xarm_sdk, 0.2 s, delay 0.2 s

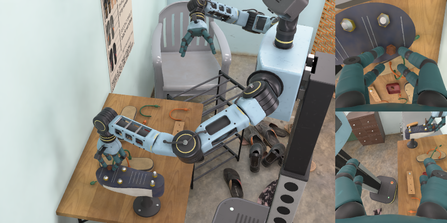R 389 -101 418, -30 80 -51, 95 24 -19, 112, tips 19 -66 131, 19 66 131, -19 66 131, -19 -66 131. L 552 398 181, 0 0 -100, 100 -3 0, 23, tips 18 19 131, 19 -20 131, -19 -20 131, -19 20 131. Base. Camera -13 1266 1341, 27 -70 -66, -93 -37 0
right.set_servo_cartesian([389.2, -101.2, 417.9, -159.2, -56.9, 86.3])
right.set_gripper_position(850)
right.move_thumb(18.6, -65.9, 131.2)
right.move_index(18.6, 65.7, 131.2)
right.move_middle(-18.6, 65.7, 131.2)
right.move_ring(-18.6, -65.7, 131.2)
left.set_servo_cartesian([552.2, 398.5, 181.3, -179.9, 0.0, 88.3])
left.set_gripper_position(174)
left.move_thumb(18.4, 19.4, 131.4)
left.move_index(18.6, -19.7, 131.5)
left.move_middle(-18.6, -19.9, 131.1)
left.move_ring(-18.6, 19.9, 130.9)
base.move(0.0, 0.0, 0.0)

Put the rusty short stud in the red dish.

right.set_servo_cartesian([389.3, -101.4, 417.8, -159.1, -56.9, 86.2])
left.set_servo_cartesian([552.5, 398.4, 181.2, -179.9, 0.0, 88.4])
left.set_gripper_position(5)
left.move_thumb(18.4, 12.0, 130.2)
left.move_index(18.6, -11.1, 129.8)
left.move_middle(-18.6, -12.5, 129.6)
left.move_ring(-18.6, 12.5, 129.9)
base.move(0.0, 0.1, 0.0)
